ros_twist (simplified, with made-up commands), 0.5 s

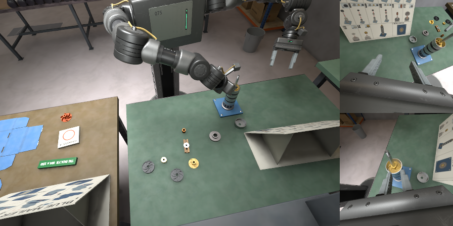R 495 170 196, -21 68 -71, 95 30 0, 23. L 459 464 215, 58 -41 -71, -57 -82 0, 76. Base. Camera 961 -241 790, -57 13 -81, 29 95 -5

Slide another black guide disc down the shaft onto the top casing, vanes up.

right_twist: {linear: {x: 0.112, y: -0.192, z: -0.039}, angular: {x: 0.00, y: -0.01, z: -0.38}}
right_gripper: {position: 0.023}
left_twist: {linear: {x: 0.000, y: 0.000, z: 0.000}, angular: {x: 0.00, y: 0.00, z: 0.00}}
left_gripper: {position: 0.076}
cmd_vel: {linear: {x: 0.000, y: 0.000}, angular: {z: 0.000}}
